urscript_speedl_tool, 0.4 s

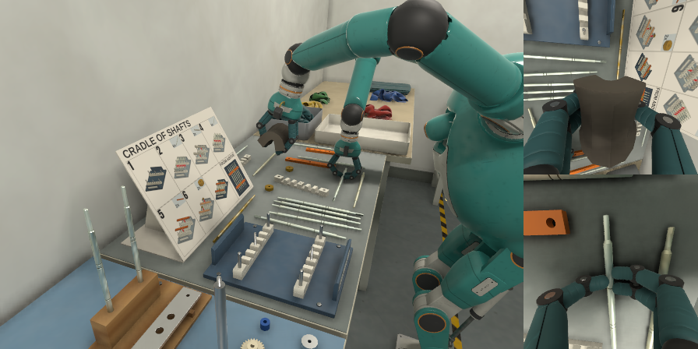R 302 554 1126, -2 100 0, 93 2 -36, 3, tips 0 -11 129, 12 9 130, -12 9 130. L 35 334 875, -25 96 10, -90 -26 36, 27, tips 0 23 146, 12 -21 147, -12 -20 147. Base. Camera 554, 0 43 90, 100 -1 0

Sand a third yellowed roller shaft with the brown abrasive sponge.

speedl(in_tool([0.000, 0.000, 0.000, 0.00, 0.00, 0.00]), a=5) # right
rq_move(229) # right
set_thumb([0.000, -0.029, 0.007]) # right
set_index([0.000, 0.027, 0.006]) # right
set_middle([0.000, 0.028, 0.007]) # right
speedl(in_tool([0.000, 0.000, 0.000, 0.00, 0.00, 0.00]), a=5) # left
rq_move(208) # left
set_thumb([0.000, 0.000, 0.000]) # left
set_index([0.000, 0.000, 0.000]) # left
set_middle([0.000, 0.000, 0.000]) # left
set_base([0.000, 0.000, 0.000])
